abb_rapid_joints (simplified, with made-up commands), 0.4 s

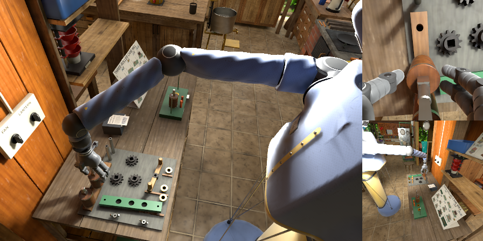R joints 88 -1 -113 58 -69 11 -29, 891 126 118, -2 1 -100, -100 -2 2, 65, tips 0 -45 176, 15 43 178, -15 43 178. Torso joints 906. Base. Camera 396 560 1116, 16 -67 -73, -95 -31 7
MoveAbsJ [87.8,-1.5,-113.4,57.7,-68.7,11.3,-29.4], v10, fine, tool0;
g_MoveTo 65.1;
Set_thumb [0.0,-44.6,176.3];
Set_index [15.2,43.0,178.1];
Set_middle [-15.2,43.1,178.2];
Set_torso [905.7];
Set_base [0.0,0.0,0.0];

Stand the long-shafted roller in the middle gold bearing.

MoveAbsJ [87.8,-1.4,-113.4,58.0,-68.7,11.1,-29.3], v10, fine, tool0;
g_MoveTo 55.0;
Set_thumb [0.0,-40.1,176.3];
Set_index [15.2,38.5,178.1];
Set_middle [-15.2,38.6,178.2];
